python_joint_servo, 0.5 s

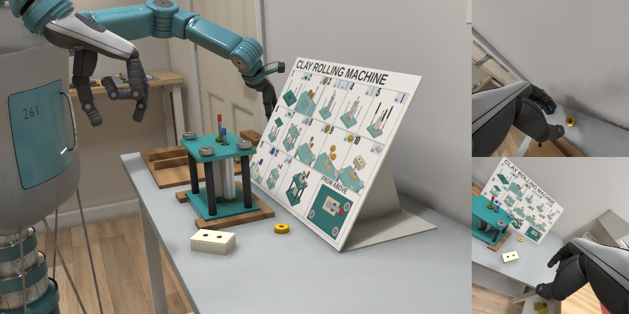R joints 63 66 -20 128 77 -96 33, 448 -302 263, 0 0 -100, 97 26 0, 24, tips 15 19 125, 15 74 125, 6 43 74. L joints 112 56 -124 85 62 -79 127, 559 500 72, 14 -1 -99, -2 -100 0, 34, tips 15 -22 125, 24 -72 126, 6 -71 126. Torso joints 249. Base. Camera 730 -923 393, -19 94 -29, 98 17 -8
right.servo_j([1.095, 1.157, -0.349, 2.232, 1.345, -1.672, 0.568])
right.gripper.move(0.024)
right.move_thumb(0.015, 0.019, 0.125)
right.move_index(0.015, 0.074, 0.125)
right.move_middle(0.006, 0.043, 0.074)
left.servo_j([1.952, 0.983, -2.164, 1.478, 1.086, -1.383, 2.220])
left.gripper.move(0.034)
left.move_thumb(0.015, -0.022, 0.125)
left.move_index(0.024, -0.072, 0.126)
left.move_middle(0.006, -0.071, 0.126)
torso.move(0.249)
base.move(0.000, 0.000, 0.000)

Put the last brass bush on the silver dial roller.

right.servo_j([1.095, 1.156, -0.350, 2.232, 1.345, -1.673, 0.568])
right.gripper.move(0.025)
right.move_middle(0.006, 0.044, 0.074)
left.servo_j([1.916, 0.977, -2.164, 1.464, 1.066, -1.354, 2.241])
